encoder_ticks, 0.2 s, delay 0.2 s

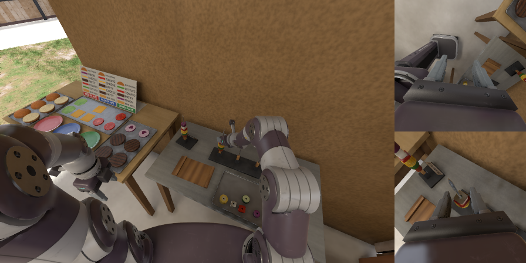R joints 2 41 35 76 134 21 28, 631 -146 196, 66 24 -71, 34 -94 0, 46. L joints 34 2 -14 148 0 44 -129, 245 311 382, 0 0 -100, 100 -9 0, 60. Torso joints 832. Base. Camera 23 1 907, 68 1 -73, 1 -100 0
2065,2512,2451,2916,3575,2289,2368,46,2430,2072,1892,3727,2048,2551,582,60,832,0,0,2048

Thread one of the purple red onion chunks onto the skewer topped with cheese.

2122,2403,2549,3008,3606,2365,2274,46,2429,2072,1892,3727,2048,2552,583,60,832,0,0,2048
